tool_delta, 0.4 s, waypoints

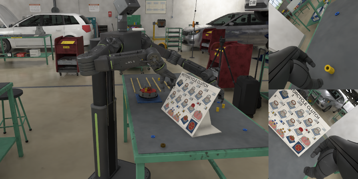R 164 366 1125, 0 100 0, 90 0 43, 15, tips 13 20 104, 13 58 105, 5 36 62, -8 34 55, -18 33 50. L 584 594 1547, 0 100 0, -83 0 56, 19, tips 13 -17 104, 13 -62 105, 6 -36 63, -8 -33 55, -18 -33 50. Base. Camera 1504, 0 31 95, 100 0 0

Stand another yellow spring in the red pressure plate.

R499500500500500500501t500500500i500500500r500500500l500500500 L520491511499500500501t501500500i500500500m500500500r500500500l500500500 B500500500
